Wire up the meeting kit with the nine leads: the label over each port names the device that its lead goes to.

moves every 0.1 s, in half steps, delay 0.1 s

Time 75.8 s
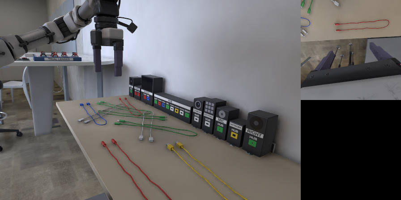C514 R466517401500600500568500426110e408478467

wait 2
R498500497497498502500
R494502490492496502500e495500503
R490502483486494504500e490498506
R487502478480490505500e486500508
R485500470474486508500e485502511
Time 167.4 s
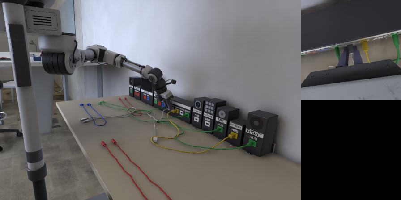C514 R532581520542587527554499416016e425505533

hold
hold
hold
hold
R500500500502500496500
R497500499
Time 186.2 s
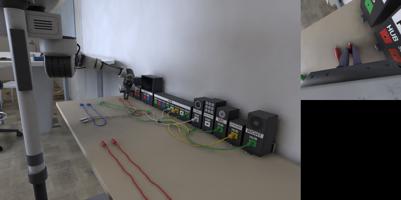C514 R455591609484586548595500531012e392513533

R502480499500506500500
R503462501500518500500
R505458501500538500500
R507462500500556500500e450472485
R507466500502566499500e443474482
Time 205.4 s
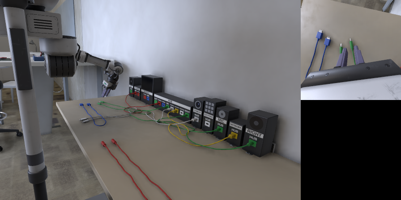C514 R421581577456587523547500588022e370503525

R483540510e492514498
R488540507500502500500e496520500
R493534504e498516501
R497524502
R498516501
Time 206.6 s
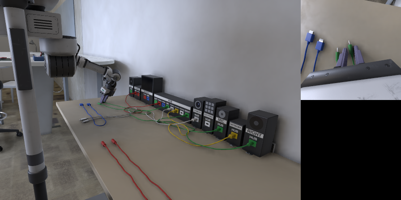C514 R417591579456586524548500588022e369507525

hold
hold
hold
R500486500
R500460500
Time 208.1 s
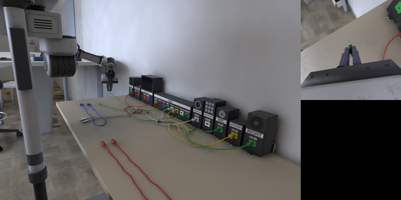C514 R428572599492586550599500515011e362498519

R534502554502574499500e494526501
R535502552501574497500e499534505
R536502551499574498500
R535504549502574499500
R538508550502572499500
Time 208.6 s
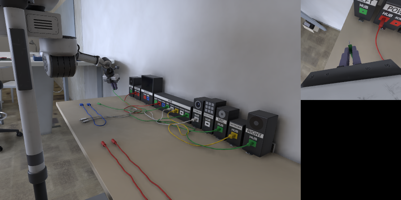C514 R437572613525586544587499451011e363508522

R542510552502572499500
R546518552502560499500e583554540
R551534552503536501500e592536535
R547536542503514501500
R534530527
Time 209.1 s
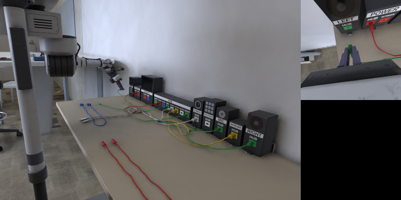C514 R449578626544585528555499416011e383521531

R516516516
R504506507
hold
hold
hold
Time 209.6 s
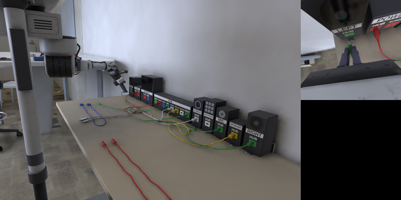C514 R452581629544585528555500416011e387523532

R500500500
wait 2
R503500501502500499500
R507500500503500498500
R512500500504500495500
R513500502
R510500506
R510500506
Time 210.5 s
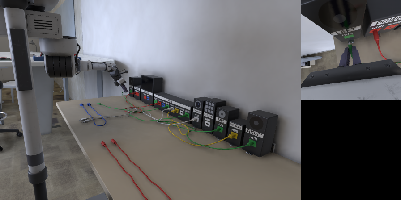C514 R454581629546584530555500416011e388524532

R510500506
R508500507
R511500507
R511500507
R509498508
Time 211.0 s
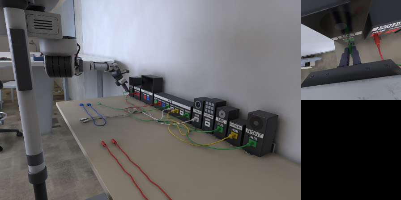C514 R457581631546584530554500416011e392524533

R509500508
R513500511
R513500511
R516498512
R518498515
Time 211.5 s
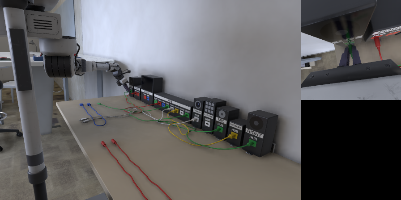C514 R458581632545585529554499416011e396524533

R521498516
R501502502503500498500
hold
hold
R496502498
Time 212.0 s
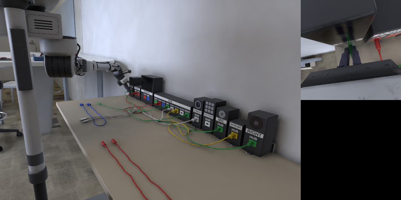C514 R459581632546584530554500416011e395524533

hold
hold
R494500497500500500500
R491500496
hold
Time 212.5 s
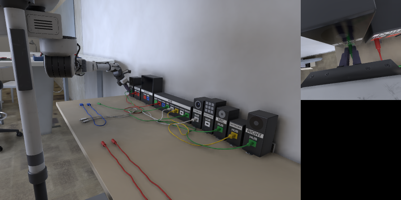C514 R459581632546583530554500416011e394525533

hold
hold
R500498500500500500500
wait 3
R497498499500500500511
hold
hold
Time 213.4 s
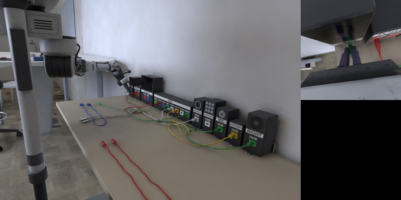C514 R459581632546583530554500416011e394525533

hold
R500500500
hold
R495492496
R479470487499500503500
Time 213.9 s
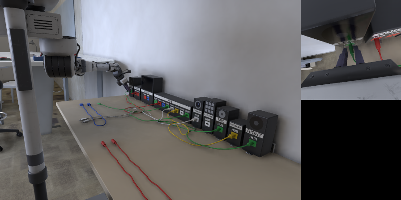C514 R459581632546583530554500416022e393525533

R464452474499496503500
R458446455500490500500
R454454441500476500500
R454470432497454502500
R456486428497436502500e421418460
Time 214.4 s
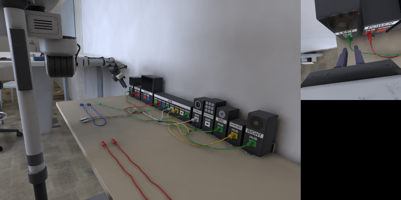C514 R449569622541584536565501424022e371515526

R459496429498428501500e445414465
R457498430497428499500e465428472
R460498431496428500500e481444479
R459500429496428500500e491452484
R460500426497426502500
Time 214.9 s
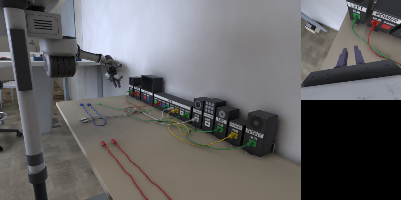C514 R439568603512585552597500477022e362497519

R460502426497426502500
R460502426497426499500e509480499
R460504424497428499500e510484501
R460504424497428499500e511488503
R464506422497428499500e510496506
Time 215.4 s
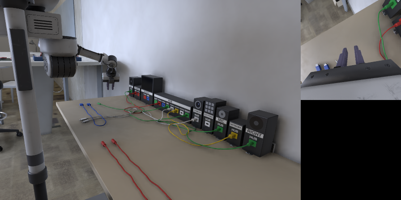C514 R428568583479586547591500541022e363491518

R463510420497428499500e505502504
R465518423496438500500e499510503
R468532437496456500500e491518501
R478542457497476499500e491522501
R486542480e494518501
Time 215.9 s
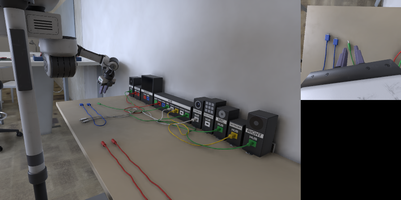C514 R419574565460587529559500581022e362494518

R494532494e500516504
hold
R501504502
hold
hold
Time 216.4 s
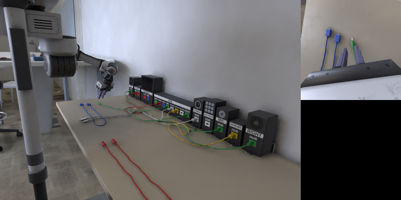C514 R418579564460587528558500582022e362496519

R500500500
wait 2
R495510507500502500500
R492522514500506500500
R490534515501510502500
R490538515503512501500
R493538511
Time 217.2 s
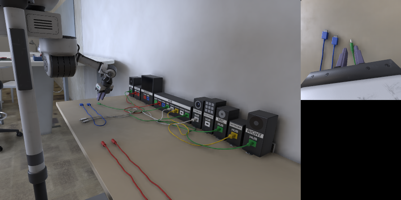C514 R416585567461587531563500578022e361500519

R495532507500504500500
R499524503
R498516501
hold
hold
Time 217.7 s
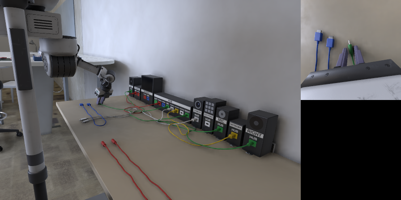C514 R415591568461587532564500577022e361503520

hold
R500500500500500500479
hold
hold
hold
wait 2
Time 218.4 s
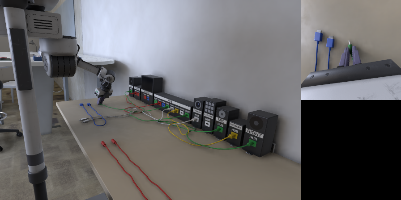C514 R415591568461587532564500577011e361503520

R500484500e501484497
R500458500e498468492
R504428500500504500500e495454487
R512408497500512500500e491442480
R531412494500528500500e496446481
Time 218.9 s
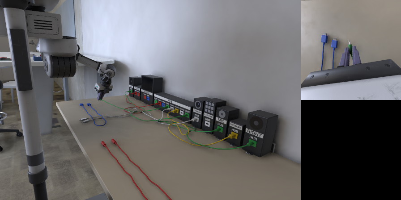C514 R416577567463587534567500574011e360494517

R557432487500548500500e501456486
R580454482500564500500e505470493
R594474478500572500500e509482499
R599488475502574499500e512492505
R601498474502574499500e512502509
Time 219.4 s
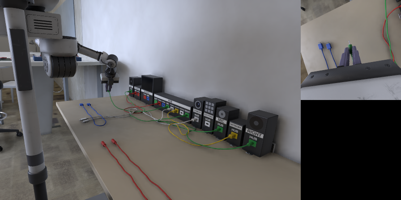C514 R437566563486586549596500527011e361487516

R601502471500574500500e514506513
R603506470500574500500e513512515
R603506470499574498500e516514516
R600510470499574498500e519514517
R600512470501576497500e524516518
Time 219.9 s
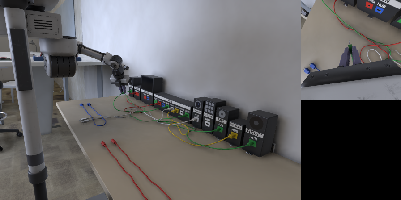C514 R464567555520586547592500461011e366489520

R600514470501576497500e528518521
R603518475499570498500e544522528
R609526481500560500500e565526536
R605536494502542499500e576536539
R588546512e578542535
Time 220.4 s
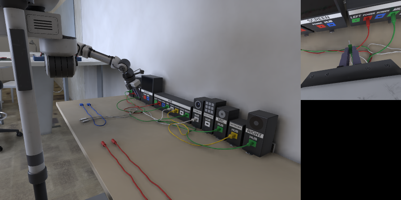C514 R491573550543585529556500417011e380496528

R563546521
R540534521
R520520514500500500500
hold
R499502503
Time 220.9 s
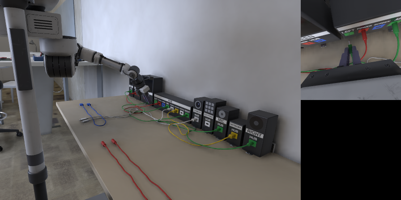C514 R501581553544585528554500416011e390503532

hold
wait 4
R503498501
R506498499
R511498498
R512498497
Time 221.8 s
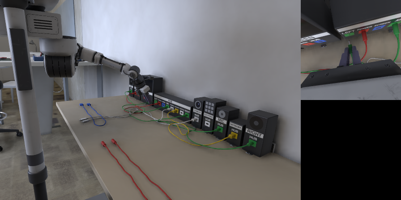C514 R502581553544585528554500416011e391503532

R512500500
R511500503
R510500506
R509500508
R509500508
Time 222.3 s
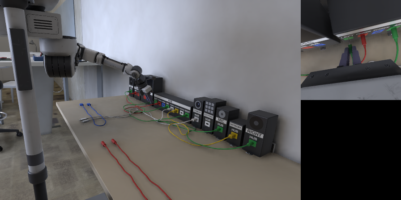C514 R505581555544585528554500416011e394503533

R510500506
R510500506
R511498507e510496501
R511498507e510496501
R512498509e510498501
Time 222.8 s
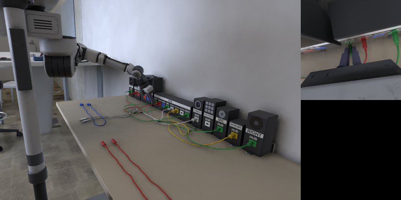C514 R507581556543586528554500416011e396503533

R512498509
R515500510
R517500513
R520500514
R519500512
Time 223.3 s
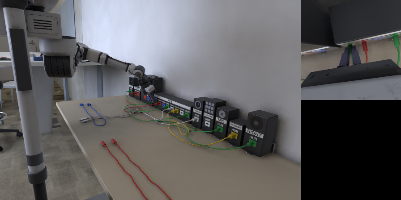C514 R509581557542586527554500416011e399504534

R522500515
R501502502501500497500
R500500500502500496500
hold
R500500500
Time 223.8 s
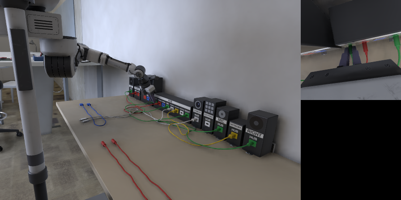C514 R509581557542586528554500416011e398504534

hold
hold
R500498500502500496500
hold
hold
hold
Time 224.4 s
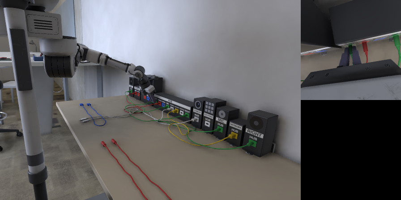C514 R509581557544585528554500416011e398504533

R500498500500500500510
hold
hold
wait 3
R494488497
R485464490
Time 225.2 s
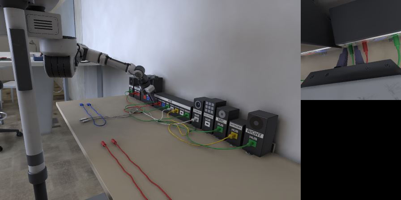C514 R509581557544585528554500416021e397504533

R465444488500494500500e465458488
R440442493500484500500e450450481
R419450500498468501500e440452477
R403466508498446501500e442462476
R392478514499432503500e454462476
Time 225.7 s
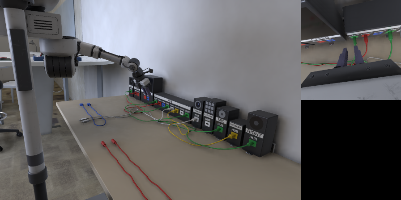C514 R495567556538585535568500426021e384493528

R389486516499426503500e459470477
R390488518500426500500e465476479
R388492519500426500500e460502484
R387494517498426501500e461520488
R388496514498426501500
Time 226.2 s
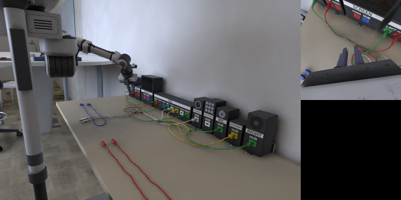C514 R466564560509586551599499484021e373490523

R387496512498426501500
R387496512498424501500
R389496511498434501500e466492478
R391496512499452503500e453484467
R407496510499470503500
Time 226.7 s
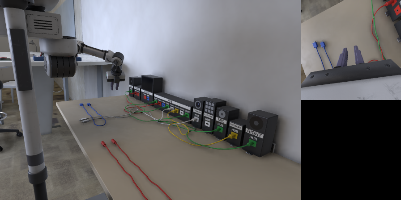C514 R436563563478587545589499545021e362489517

R435498508
R466500506
R488500503500500500500
hold
hold
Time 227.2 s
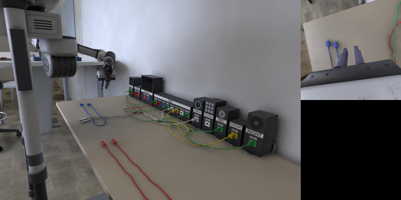C514 R424562564474587542585500553021e356489513

B499500500
B490503500
B476507500
B461510500
B454512500
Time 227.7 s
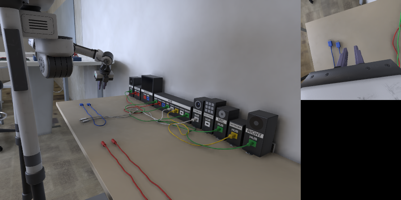C514 R416563561473587542585500553021e348489510

B455512500
B465510499
B481505499
hold
hold
